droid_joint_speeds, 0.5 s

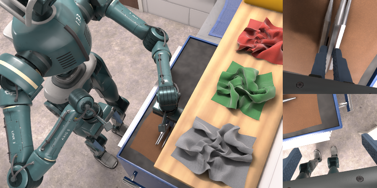R joints 57 50 -50 136 69 -111 72, 365 -195 520, 26 -2 -96, 0 -100 2, 110. L joints 65 1 -63 68 56 -102 -34, 513 -21 426, 1 0 -100, -100 0 -1, 13. Torso joints 499. Base. Camera 736 -403 1417, -34 39 -86, 86 49 -12

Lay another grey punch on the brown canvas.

[0.00, 0.00, 0.00, 0.00, 0.00, 0.00, 0.00, 0.00, -0.01, 0.00, -0.01, -0.02, -0.01, 0.02, -0.01, 1.00, 0.000, 0.000, 0.000, 0.000]
